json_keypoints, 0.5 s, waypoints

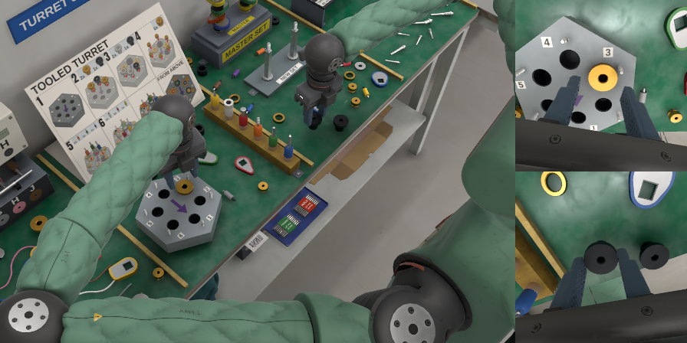R 591 -127 72, 0 0 -100, -7 -100 0, 38. L 643 245 100, 0 0 -100, -14 -99 0, 49. Base. Camera -22 643 1198, 42 -40 -82, -67 -74 2
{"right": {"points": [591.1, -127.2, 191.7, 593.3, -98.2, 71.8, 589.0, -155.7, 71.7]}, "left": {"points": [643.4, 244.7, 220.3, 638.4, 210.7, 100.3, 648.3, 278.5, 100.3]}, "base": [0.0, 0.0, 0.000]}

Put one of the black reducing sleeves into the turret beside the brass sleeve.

{"right": {"points": [605.9, -41.2, 280.5, 605.4, -31.5, 160.5, 605.8, -51.5, 160.6]}, "left": {"points": [687.5, 327.7, 254.8, 682.4, 293.7, 134.9, 692.2, 361.5, 134.8]}}
